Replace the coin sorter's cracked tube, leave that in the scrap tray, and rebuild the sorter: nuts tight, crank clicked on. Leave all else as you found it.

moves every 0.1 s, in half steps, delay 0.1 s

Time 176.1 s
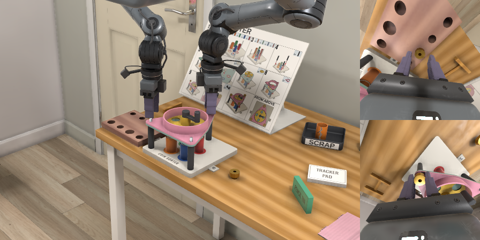C526 R529665607500600500488500401028e581572560 L483681632500600500527500596042e437568677

R498500501500606500500e498502501
R498500501500606500500e499500502
R498500501500608500500e499498504
R498500501500608500500e498502501
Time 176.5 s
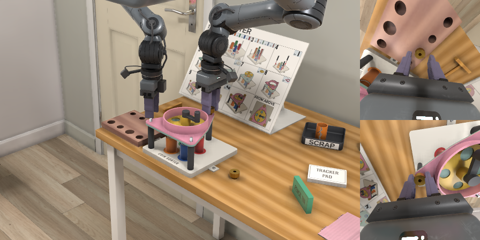C526 R529665606500600500419500441028e581571561 L483681632500600499527501596042e437569677

R498500501500608500500e498502499
R498500501500608500500e497506497
R498500501500608500500
R498500501500604500500
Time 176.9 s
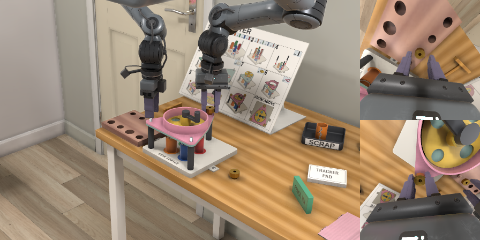C526 R529665606500600500401500516028e580574559 L483681632500600500527500596042e437568677

R500500500500570500500
hold
R501500502
hold
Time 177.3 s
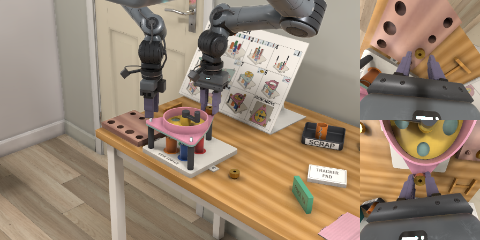C526 R529665606500600500413500550028e579576558 L483681632500600500527501596042e437568677

hold
R501500502500510500500
R501500502500510500510
R501500502500508500509
hold
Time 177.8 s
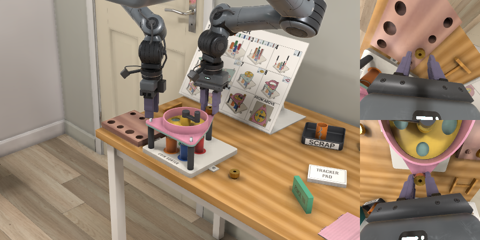C526 R529665606500600500414500551028e579576558 L483681632500600500527501596042e437568677

hold
hold
hold
R499496498e505490505
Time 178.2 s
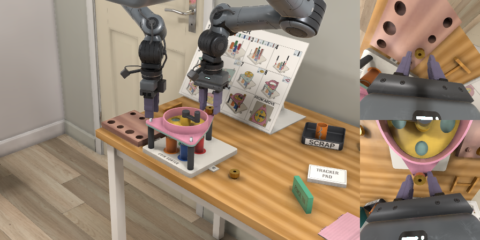C526 R529665607500600500416500554037e579576558 L483681632500600500527500596042e437568677

R500486500e509482510
R501470498500494500500e516468514
R502454491500482500500e527446521
R508458477500458500505e534424526
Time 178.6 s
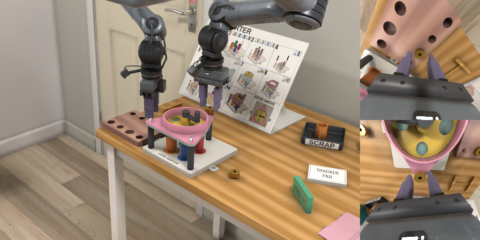C526 R529658605500600501410500544037e583568561 L482681632500600500527500596042e437568677

R513480459500424500500e536432511
R518498445498404501500e533456491
R517502441498398501500e528470482
R516502446500398500500e526480474
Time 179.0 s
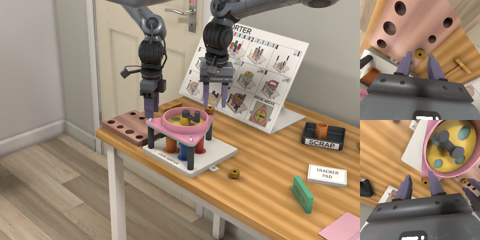C526 R532657595500600500401500483042e590557561 L483681632500600499527501596042e437568677

R518502445500396500500e525486470
R517502443500396500500e524480475
R518500445500398500500e523474479
R516500446500398500500e520472482
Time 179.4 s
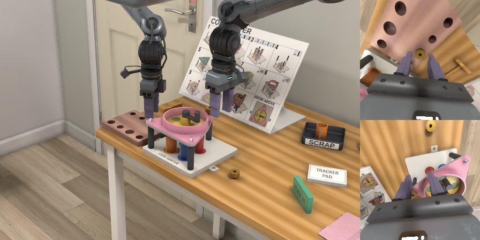C526 R537657581500600500451500413042e596552555 L483681632500600500527501596042e437568677

R515502444500396500500e518472482
R515502444500396500500e521490463
R518502445498396501500e523510442
R518502445500396500500e522516429
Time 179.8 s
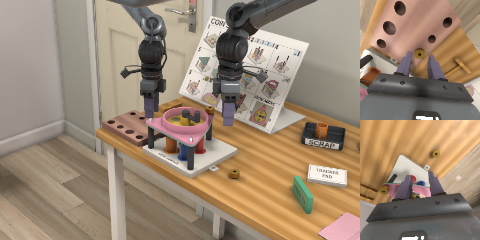C526 R541658569500600500528500404042e600550546 L482681632500600499527501596042e437568677

R516502446500396500500e519516426
R514504448500396500500e514506440
R514512454500396500500
R512522468500398500500
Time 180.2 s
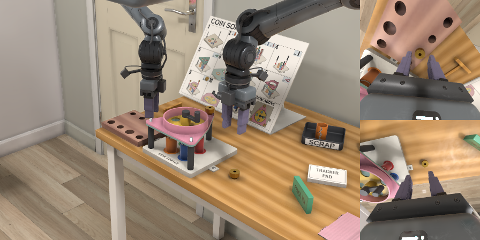C526 R543659559500600500583500444042e604551534 L482681632500600499527501596042e437568677

R507532481500400500500e501508487
R504540491502400499500e496522485
R500546494500400500500e492534479
R499550498500400500500e487542477
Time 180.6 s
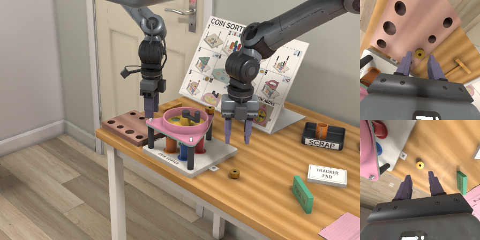C526 R544667556500600500598500518042e603556531 L483681632500600500527501596042e437568677

R499554502500398500500e485544477
R500554500500398500500e484544471
R500552500501400502500e482544466
R500544500501410502500e488528487
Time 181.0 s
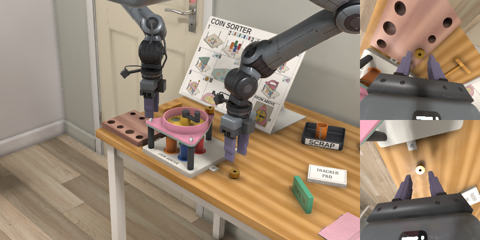C526 R544679556500600500558500581042e599566525 L483681632500600500527500596042e437568676

R500532500500434500500
R501518502502460499500
R501508502502482499500
R501502498500496500500
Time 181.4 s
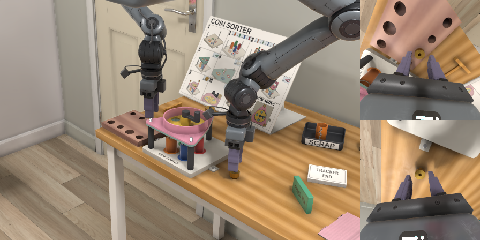C526 R544684556500600500527500596042e598567527 L483681632500600500527501596042e437568677

hold
hold
R500508500 L500508500502502499500
R500516500 L500518500502504499500
R498522501 L500524500
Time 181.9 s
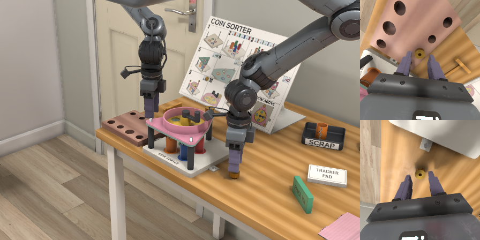C526 R545686556500600500527500596042e598568527 L483683632500600500528500596042e438569676

R501526502 L501526502
R500524500 L500524500
R499518498 L499520498
R500510500 L500510500
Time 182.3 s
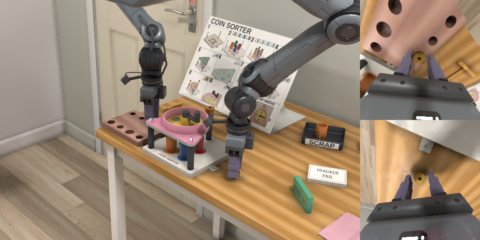C526 R544691556500600500528500596042e596571528 L483688632500600500529500596042e439572674

hold
hold
R500500500500500500460 L499500498500500500460
R499500498500500500460 L499500498500500500460
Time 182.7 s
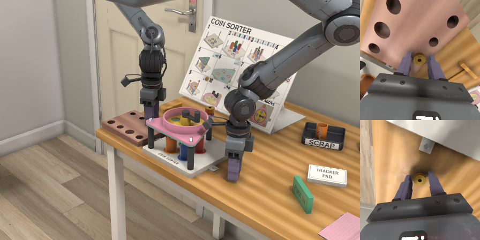C526 R544692556500600500528500596042e596571528 L483689632500600500529500596042e439572674

R500500500500500500460 L500500500500500500460
R500500500500500500463
hold
L500500500500500500468
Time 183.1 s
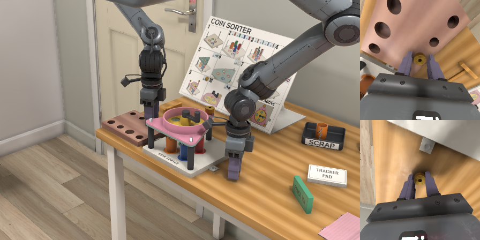C526 R544692556500600500528500596028e596571528 L483689632500600500529500596029e439572674

hold
hold
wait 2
R500490500 L500492500
R500478500 L500480500
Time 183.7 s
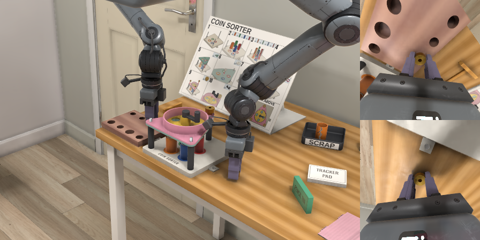C526 R544690556500600500528500596028e596570528 L482687632500600500529500596028e438572674

R500460500500496500500 L502462501
R502440499500490500500 L502444501500498500500e494472516
R502420499500486500500 L500426500500496500500e491464521
R498408501498482501500 L499414498500494500500e491464519
